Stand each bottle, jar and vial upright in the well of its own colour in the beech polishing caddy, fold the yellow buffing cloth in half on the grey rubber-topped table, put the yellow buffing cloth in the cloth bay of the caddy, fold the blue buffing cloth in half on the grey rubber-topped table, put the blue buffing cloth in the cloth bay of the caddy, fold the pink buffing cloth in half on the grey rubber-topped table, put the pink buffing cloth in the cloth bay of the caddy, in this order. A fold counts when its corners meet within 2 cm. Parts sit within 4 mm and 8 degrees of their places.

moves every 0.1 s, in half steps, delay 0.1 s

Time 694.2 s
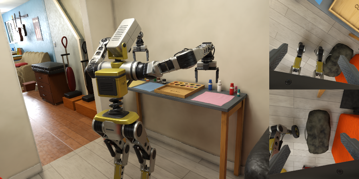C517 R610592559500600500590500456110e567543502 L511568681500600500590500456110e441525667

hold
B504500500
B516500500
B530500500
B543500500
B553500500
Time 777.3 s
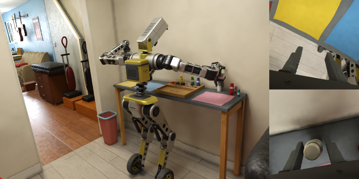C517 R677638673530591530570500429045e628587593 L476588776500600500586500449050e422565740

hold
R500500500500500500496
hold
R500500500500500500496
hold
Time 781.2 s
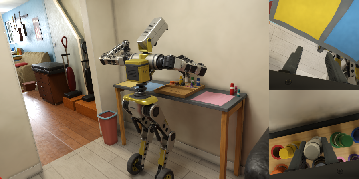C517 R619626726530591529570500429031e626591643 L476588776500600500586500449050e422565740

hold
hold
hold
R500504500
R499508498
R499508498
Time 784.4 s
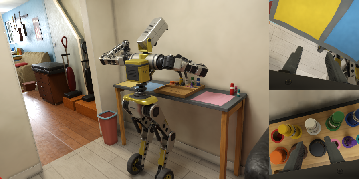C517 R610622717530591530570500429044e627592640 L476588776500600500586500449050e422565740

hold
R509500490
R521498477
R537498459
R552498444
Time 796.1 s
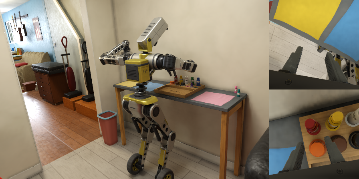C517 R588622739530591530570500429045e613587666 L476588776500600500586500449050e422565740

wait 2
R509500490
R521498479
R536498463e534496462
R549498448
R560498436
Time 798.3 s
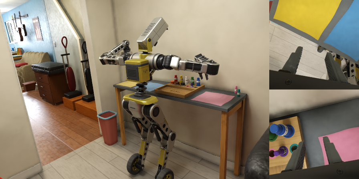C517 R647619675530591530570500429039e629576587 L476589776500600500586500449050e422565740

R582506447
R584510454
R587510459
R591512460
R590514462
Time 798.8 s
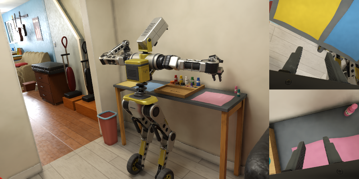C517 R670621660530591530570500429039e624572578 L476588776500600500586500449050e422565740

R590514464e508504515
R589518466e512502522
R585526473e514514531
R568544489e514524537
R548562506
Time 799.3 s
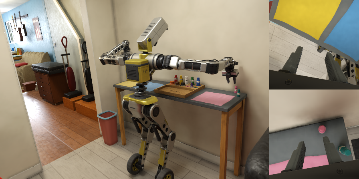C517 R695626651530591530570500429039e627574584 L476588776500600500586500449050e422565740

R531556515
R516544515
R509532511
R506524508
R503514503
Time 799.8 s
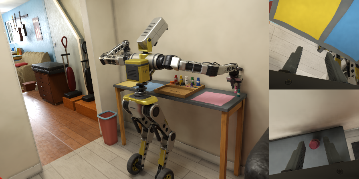C517 R703639653530591530570500429039e630581593 L476588776500600500586500449050e422565740

hold
hold
R499500502500500500497
hold
hold
R500500500500500500497
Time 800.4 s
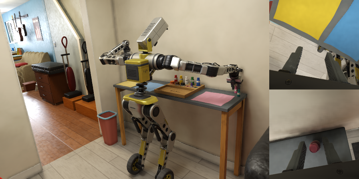C517 R704641654530591529570500429036e630581594 L476589776500600500586500449050e422565740

hold
R500500500500500500497
hold
R500500500500500500497
hold
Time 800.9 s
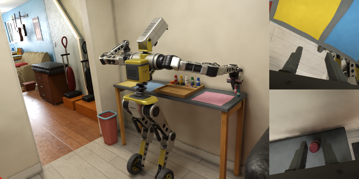C517 R704641654530591529570500429030e630581594 L476588776500600500586500449050e422565740

R500500500500500500497
hold
R500500500500500500497
hold
R498500499500500500497
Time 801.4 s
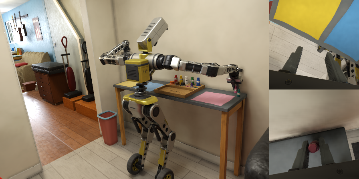C517 R704641654530591529570500429022e630581594 L476588776500600500586500449050e422565740

hold
R500500500500500500497
hold
hold
R499486498
R495470496
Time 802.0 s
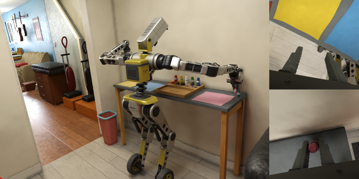C517 R704641654530591529570500429021e630581594 L476588776500600500586500449050e422565740

R485448496
R471436498
R447446511
R421466527
R410480536
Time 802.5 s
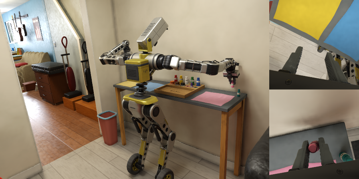C517 R694627655531591529570499429021e628576587 L476588776500600500586500449050e422565740

R408484538
R407486540
R407486540
R407486540
R407486540e505494506
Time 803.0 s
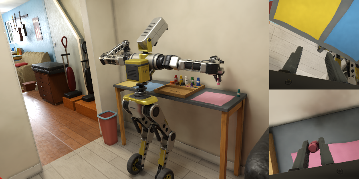C517 R669623666531591529570499429021e626574582 L476588776500600500586500449050e422565740

R407486540e508500515
R409486542e512510529
R413490548e517514540
R419494557
R423498565
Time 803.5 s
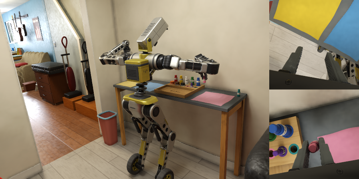C517 R644619678531591530570499429021e629576588 L476588776500600500586500449050e422565740

R427500570
R429500573
R429500573
R430508569
R438518563
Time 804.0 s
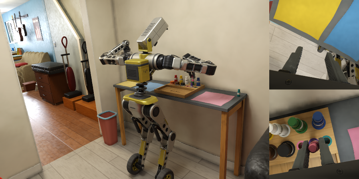C517 R623619698530591529570499429021e634583613 L476588776500600500586500449050e422565740

R461538541e489522551
R485556516e492520512
R497550503
R499532502
R500514500502500501500
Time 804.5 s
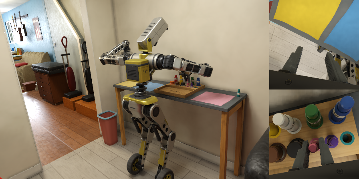C517 R616630705530591529570499429021e631589625 L476588776500600500586500449050e422565740

hold
R500500500
R500500500
hold
R501502498
R500506500
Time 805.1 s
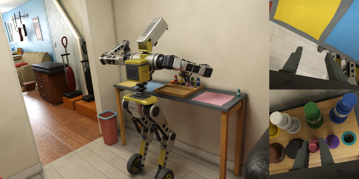C517 R616632705530591530570500429021e631590624 L476588776500600500586500449050e422565740

R500508500
R500508500
R500510500
R498512499
R498514499
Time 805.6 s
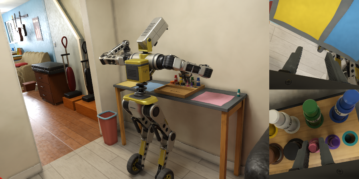C517 R616634705530591530570500429021e631591624 L476588776500600500586500449050e422565740

R500514500
R502516501
R500516500
R500512500
R500506500
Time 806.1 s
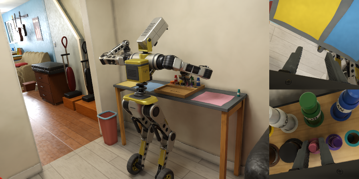C517 R616638705530591530570500429021e630593624 L476588776500600500586500449050e422565740

hold
hold
R500500500500500500509
hold
hold
hold
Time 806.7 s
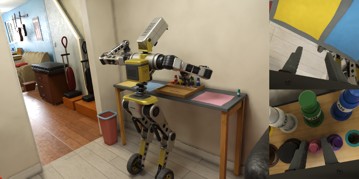C517 R616639705530591530570500429030e630593623 L476588776500600500586500449050e422565740

hold
R499492498
R495482494
R492468491
R489456488
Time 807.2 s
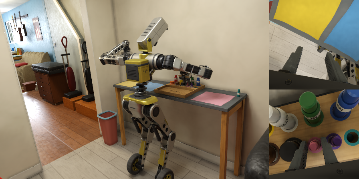C517 R616637705530590530570500429030e630592623 L476588776500600500586500449050e422565740

R487448488
R487450488
R490464491
R495478494
hold
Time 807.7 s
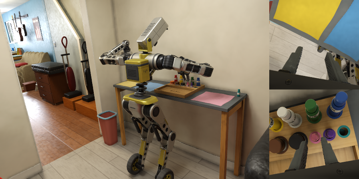C517 R612625701530590530570500429030e632588624 L476589776500600500586500449050e422565740

R500496500
R500500500
hold
hold
hold
R509500492
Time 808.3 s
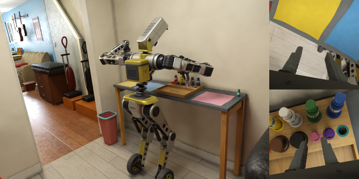C517 R612623701530591530570500429030e632588624 L476588776500600500586500449050e422565740

R520498481e507488471
R535498465e507482448
R548498449500500500503
R560498438
R565498434
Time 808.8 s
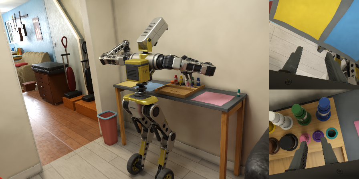C517 R620623694530590530570500429033e633585613 L476588776500600500586500449050e422565740

R568498432
R568498430
R568500430
R570498431500500500503
R568498430
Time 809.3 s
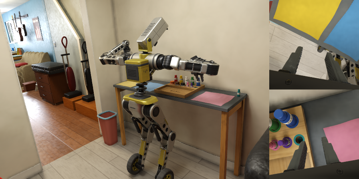C517 R638622675530590530570500429033e628577586 L476588776500600500586500449050e422565740

R568496430
R568498432
R570498433
R572500433
R573502436498500499503
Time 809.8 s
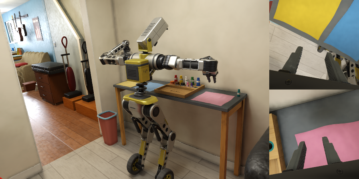C517 R657622655530591530570500429036e619567570 L476589776500600500586500449050e422565740

R576504439
R578506441
R577510443500502500500
R578512446
R579516450
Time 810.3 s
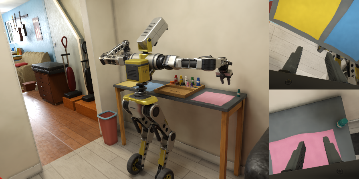C517 R678623638530591530570500429039e616564567 L476588776500600500586500449050e422565740

R575524457
R561544478
R546562499
R528558510
R515542513e516514523
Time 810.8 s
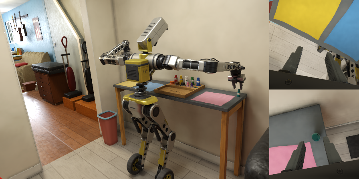C517 R697633630530591530570500429039e621571574 L476588776500600500586500449050e422565740

R509530511
R507520510
R503514503
hold
hold
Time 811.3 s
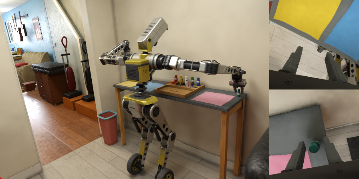C517 R700641632530591529570500428039e624574578 L476588776500600500586500449050e422565740

hold
R499500502500500500497
hold
R500500500500500500497
hold
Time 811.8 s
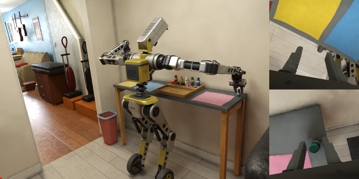C517 R700641632530591529570500428033e624574578 L476588776500600500586500449050e422565740

R500500500500500500497
hold
R500500500500500500497
hold
R500500500500500500497
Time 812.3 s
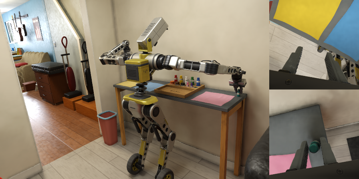C517 R700641632530591529570500428027e624574578 L476588776500600500586500449050e422565740

hold
R500500500500500500497
hold
R500500500500500500497
hold
R500500500500500500497
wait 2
R498486499
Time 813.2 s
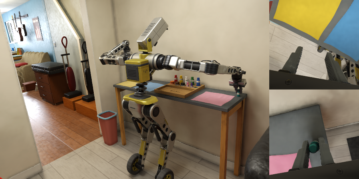C517 R700641632530591529570500428021e624574578 L476588776500600500586500449050e422565740

R496468499
R489448503
R478438510
R455454533
R434478556
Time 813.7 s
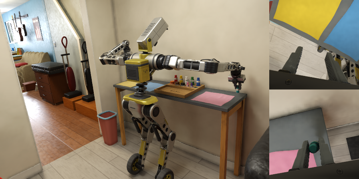C517 R697631633530591529570500428021e622571575 L476588776500600500586500449050e422565740

R423494565
R422498567
R422498567
R422500567
R422500567
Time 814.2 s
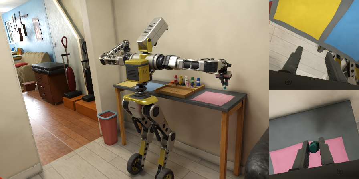C517 R677628650531591529570499428021e622570574 L476588776500600500586500449050e422565740

R422498567
R422498567
R424498567e522516540
R424500567
R422498567
